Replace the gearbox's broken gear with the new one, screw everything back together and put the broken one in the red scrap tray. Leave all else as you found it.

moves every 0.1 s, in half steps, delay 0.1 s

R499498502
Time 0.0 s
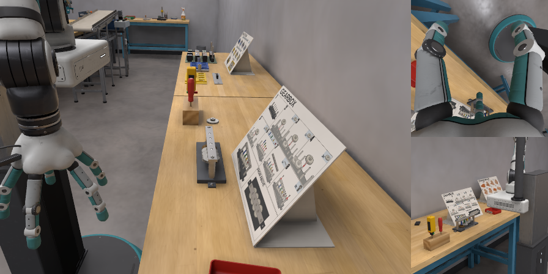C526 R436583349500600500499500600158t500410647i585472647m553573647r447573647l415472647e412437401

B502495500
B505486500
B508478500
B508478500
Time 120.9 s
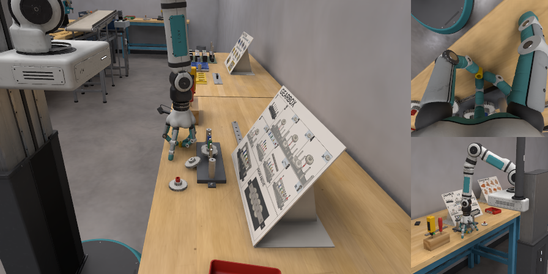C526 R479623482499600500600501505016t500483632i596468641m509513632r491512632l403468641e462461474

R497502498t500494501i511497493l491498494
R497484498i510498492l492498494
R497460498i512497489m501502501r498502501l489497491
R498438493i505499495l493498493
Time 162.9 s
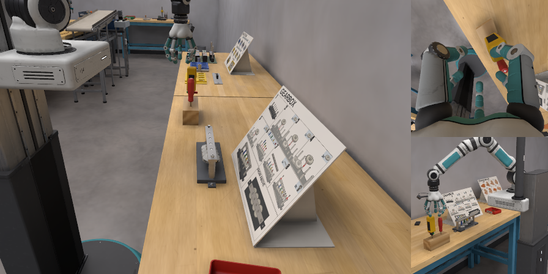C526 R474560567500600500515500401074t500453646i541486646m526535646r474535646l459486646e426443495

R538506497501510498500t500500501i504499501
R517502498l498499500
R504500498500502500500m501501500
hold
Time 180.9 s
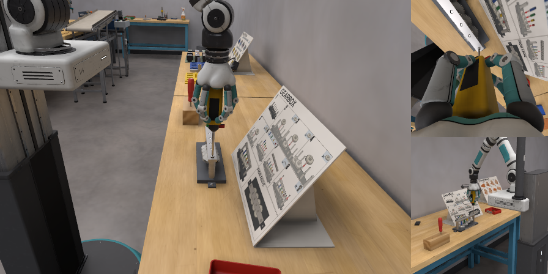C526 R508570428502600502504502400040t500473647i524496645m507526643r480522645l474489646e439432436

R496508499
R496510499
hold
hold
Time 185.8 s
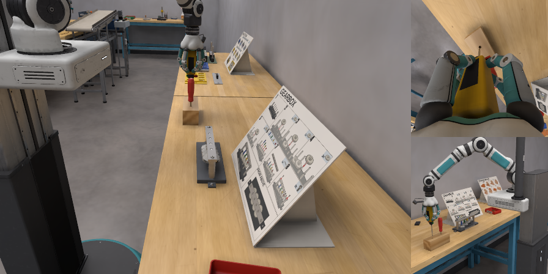C526 R484570567499600502512502401039t500473647i525498644m507525643r481522645l474489647e434450498

hold
hold
R498504496501500498500
R499512494502500497500
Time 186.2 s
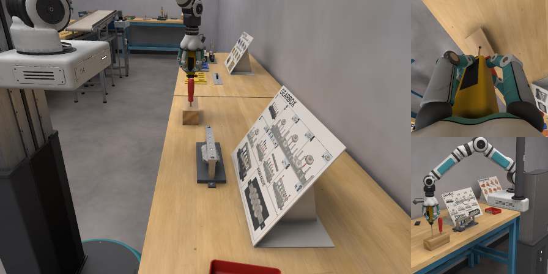C526 R484570567499600502512502401039t500473647i525498644m507525643r481522645l474489647e433450498

R498518493
R498518496m491468480r518469478
R498528499
R498540499
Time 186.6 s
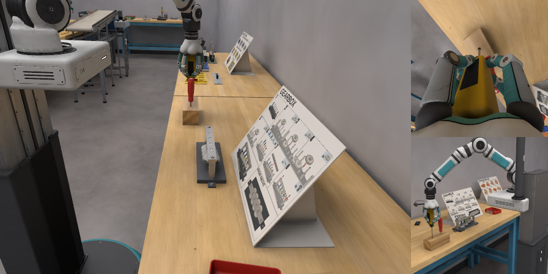C526 R484575567500600503512503401039t500473647i524498644m507525643r481522645l474488647e434451499

R497550498
R497550498
R497540498
R498526496
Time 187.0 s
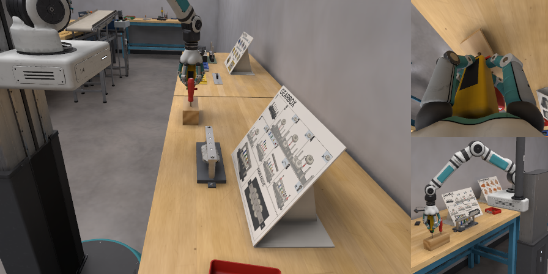C526 R484587567500600503512502401039t500473647i524498644m507525643r481522645l474488647e436457502

R498510496
hold
hold
R498494499501498498500t500528484i470508480m492472483r516474482l534509478
R498498499t500512495i486504494m496488495r507488495l516504493
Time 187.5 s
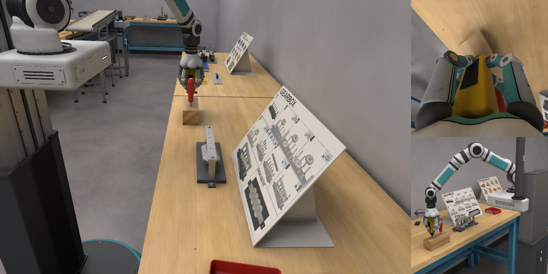C526 R484589567500600503512503401039t500473647i524498644m507525643r481522645l474488647e437459503

Rt500499500i499500500m500500501r500500501l501500500
Ri501500500m501500500r500501500l500500499
Rm501500500l500500499
Rt500500499i500500499m501500499r500500499
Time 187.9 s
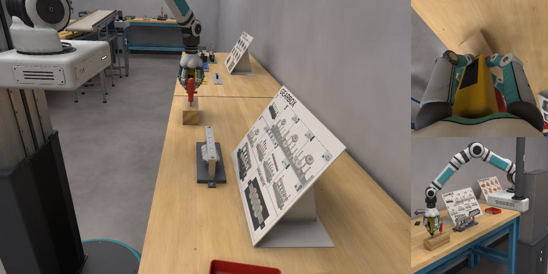C526 R484589567501600503513503401044t500471648i526498645m507527644r479524646l472488647e437459503

Rt500499499i501500499m502501499r499501499l499500499
R497494498t500493499i506497500m507504501r497505500l495499500
R497476498t500489499i511492501m514507502r495510500l491499499
R497454498t500488500i513491502m516509503r494512501l489499500
R498426499t500490500i512492502m513509502r494511501l489498500
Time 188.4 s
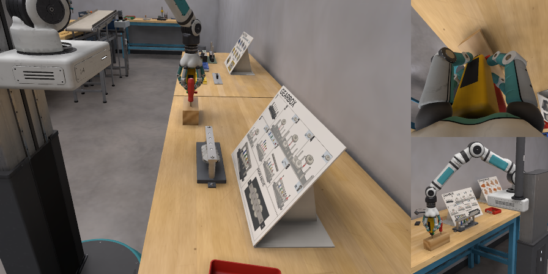C526 R484588567501600503513503401055t500464646i531495645m514531644r477529646l467487646e437458502

R498406499i508495501m508505501
R498400499r498503500l496499500
R497406495499502502500m501499500r501500500
R484426482i501499500m500499500
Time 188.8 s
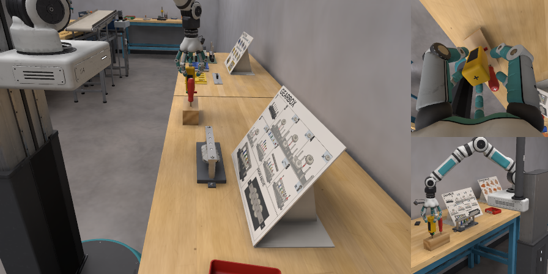C526 R484570567501600503513503401078t500455647i543487647m527538646r471539646l457485646e433449497

R469448465497500500500r502498500
R452468444r501499500
R440482431497500500500
R444492435496500502500
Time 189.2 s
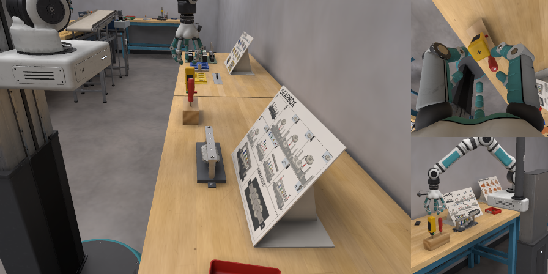C526 R478558560501600502512502401076t500454646i544486647m527537646r473538646l457485646e427439489

R457498451
R477500474
R492498491
hold
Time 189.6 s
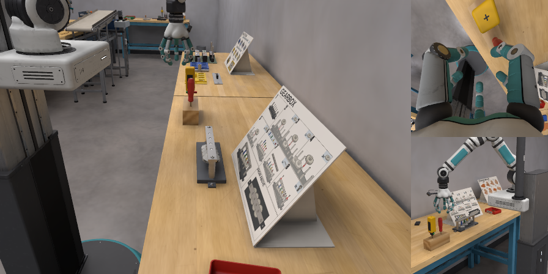C526 R469557550501600501512501401076t500454646i544486647m527537646r473538646l457485646e421433483

hold
hold
hold
hold
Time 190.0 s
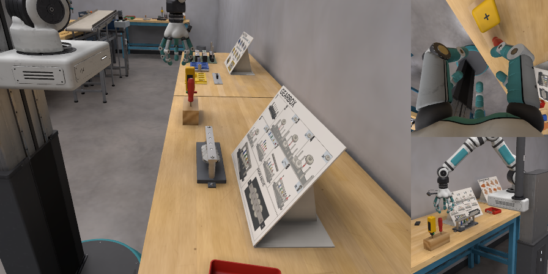C526 R469557550500600500512500401076t500454646i544486647m527537646r473538646l457485646e421433483

hold
hold
hold
hold
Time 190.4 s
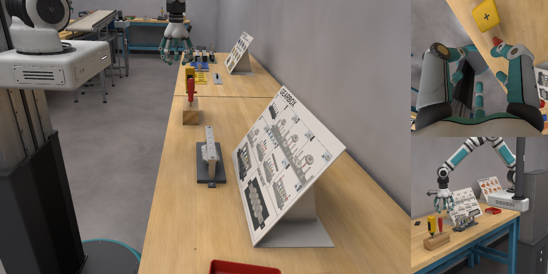C526 R469557550500600500512500401076t500454646i544486647m527537646r473538646l457485646e421433483

hold
hold
hold
hold
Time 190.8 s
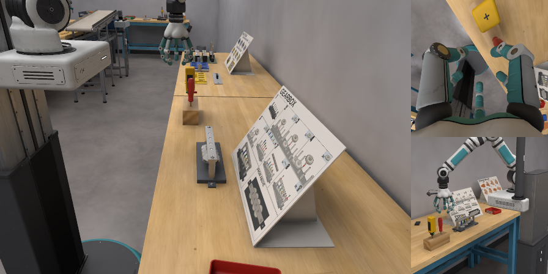C526 R469557550500600500512500401076t500454646i544486647m527537646r473538646l457485646e421433483

done
